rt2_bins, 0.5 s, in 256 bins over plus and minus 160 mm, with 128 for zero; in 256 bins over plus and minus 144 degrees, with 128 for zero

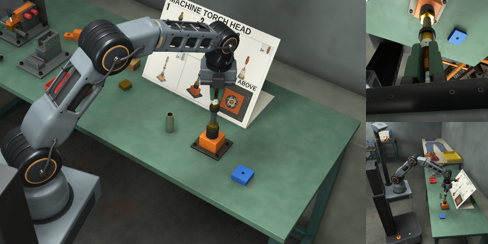R 486 -326 221, 0 0 -100, 31 -95 0, 10. Base. Camera -646 -593 1261, 67 21 -71, 33 -94 3

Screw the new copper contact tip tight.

0 128 128 129 128 128 94 188 128 128 128
